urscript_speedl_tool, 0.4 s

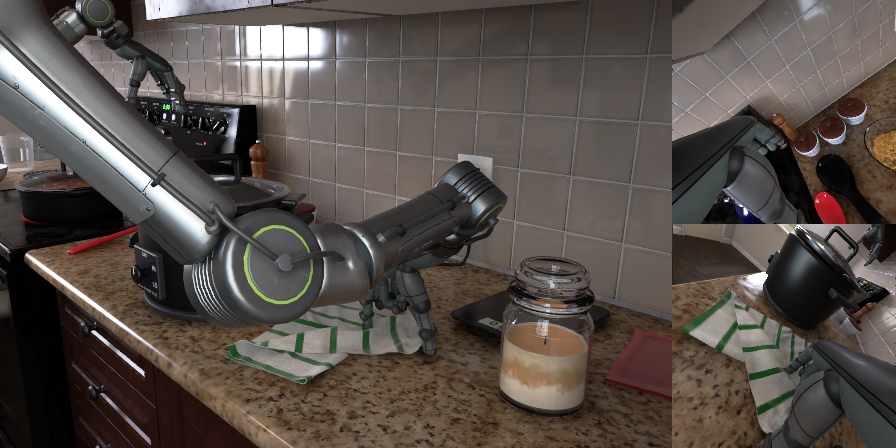R 91 385 809, 6 100 2, -69 3 72, 72, tips 18 -5 148, 17 117 149, 7 52 88, -12 48 79, -26 46 71. L -431 97 1428, 0 100 0, -74 0 -68, 114, tips 18 13 147, 25 -124 148, 5 -124 149, -15 -125 145, -33 -123 122. Camera 403, 0 26 97, 100 0 0

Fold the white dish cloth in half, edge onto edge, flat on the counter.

speedl(in_tool([-0.003, -0.002, -0.041, 0.00, 0.00, 0.00]), a=5) # right
rq_move(98) # right
set_thumb([0.000, 0.000, 0.000]) # right
set_index([0.002, -0.002, 0.001]) # right
set_middle([0.000, 0.000, 0.000]) # right
set_ring([0.000, 0.000, 0.000]) # right
set_little([0.000, 0.000, 0.000]) # right
speedl(in_tool([0.000, -0.001, 0.000, 0.00, 0.00, 0.00]), a=5) # left
rq_move(0) # left
set_thumb([0.000, 0.000, 0.000]) # left
set_index([0.000, 0.000, 0.000]) # left
set_middle([0.000, 0.000, 0.000]) # left
set_ring([0.000, 0.000, 0.000]) # left
set_little([0.000, 0.000, 0.000]) # left
